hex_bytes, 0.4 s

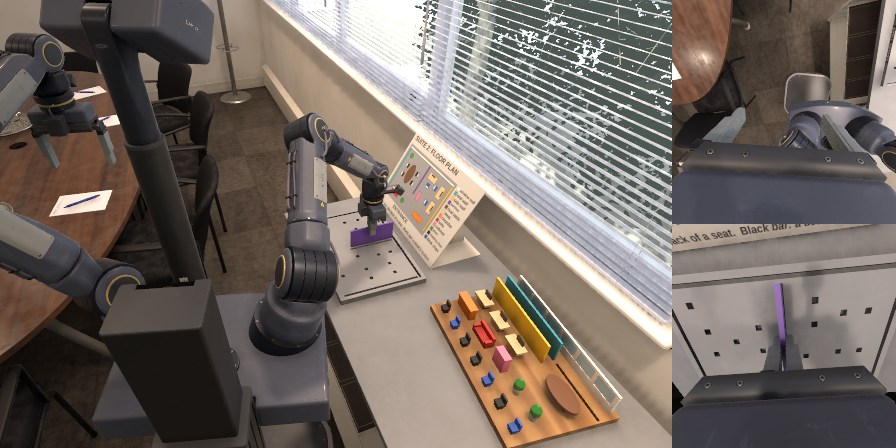R 102 878 1081, 0 100 0, 32 0 -95, 5. L -559 444 804, 0 100 0, 100 0 8, 110. Base. Camera 958, -1 62 79, 100 2 0

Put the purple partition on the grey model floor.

7FB81081380B80180FFFF800800800800800800000800800800
